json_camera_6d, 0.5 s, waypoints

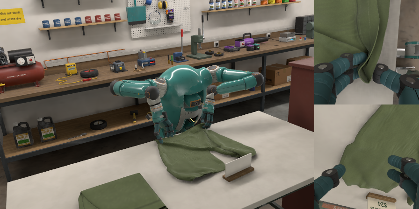R 42 166 1442, 28 94 17, 55 -30 78, 63, tips 0 -41 146, 12 39 146, -12 39 146. L 301 140 1831, -21 98 1, -45 -11 89, 0, tips 0 4 141, 12 -8 144, -12 -7 144. Base. Camera 781, -8 -94 -33
{"right": {"position": [0.042, 0.166, 1.442], "rotation": [-0.785, 0.127, 0.606, 0.551, -0.304, 0.777], "gripper": 0.063, "thumb": [0.000, -0.041, 0.146], "index": [0.012, 0.039, 0.146], "middle": [-0.012, 0.039, 0.146]}, "left": {"position": [0.301, 0.140, 1.831], "rotation": [-0.869, -0.183, -0.460, -0.447, -0.111, 0.888], "gripper": 0.000, "thumb": [0.000, 0.004, 0.141], "index": [0.012, -0.008, 0.144], "middle": [-0.012, -0.007, 0.144]}, "base": [0.000, 0.000, 0.000]}

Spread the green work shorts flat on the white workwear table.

{"right": {"position": [0.077, 0.189, 1.358], "rotation": [-0.562, 0.022, 0.827, 0.800, -0.239, 0.551], "gripper": 0.068, "thumb": [0.000, -0.043, 0.146], "index": [0.012, 0.041, 0.146], "middle": [-0.012, 0.041, 0.146]}, "left": {"position": [0.301, 0.141, 1.831], "rotation": [-0.869, -0.184, -0.460, -0.446, -0.113, 0.888], "gripper": 0.000, "thumb": [0.000, -0.015, 0.129], "index": [0.012, 0.010, 0.135], "middle": [-0.012, 0.010, 0.135]}, "base": [0.000, 0.000, 0.000]}
